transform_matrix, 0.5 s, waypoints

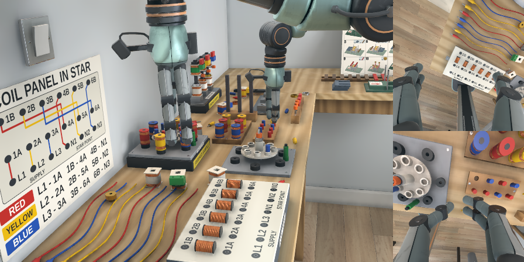R 275 -411 898, 1 -3 -100, -19 -98 2, 16, tips 0 -17 145, 12 16 146, -12 15 147. L 599 128 1081, 0 0 -100, 0 -100 0, 126, tips 0 75 145, 12 -74 147, -12 -74 147. Base. Camera 639 792 1288, -10 -94 -32, -99 13 -5
right matrix: 0.982 -0.188 0.009 0.275 -0.188 -0.982 -0.025 -0.411 0.014 0.023 -1.000 0.898; gripper: 0.016; thumb: 0.000 -0.017 0.145; index: 0.012 0.016 0.146; middle: -0.012 0.015 0.147
left matrix: 1.000 0.002 -0.003 0.599 0.002 -1.000 0.001 0.128 -0.003 -0.001 -1.000 1.081; gripper: 0.126; thumb: 0.000 0.075 0.145; index: 0.012 -0.074 0.147; middle: -0.012 -0.074 0.147
base: 0.000 0.000 0.000

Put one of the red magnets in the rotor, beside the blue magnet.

right matrix: 0.993 0.118 0.002 0.229 0.118 -0.993 -0.004 -0.535 0.002 0.004 -1.000 0.872; index: 0.012 0.017 0.146; middle: -0.012 0.015 0.146
left matrix: 1.000 0.002 -0.002 0.599 0.002 -1.000 0.001 0.128 -0.002 -0.001 -1.000 1.081
